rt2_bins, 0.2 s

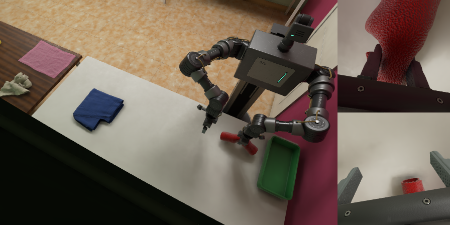R 502 -210 166, 0 0 -100, -100 0 0, 110. L 475 33 90, -6 0 -100, 100 0 -6, 35. Base. Camera 1048 -227 1272, -41 -20 -89, -45 90 1

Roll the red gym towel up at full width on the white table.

0 128 128 128 128 128 128 0 131 128 134 128 130 128 176 128 128 128
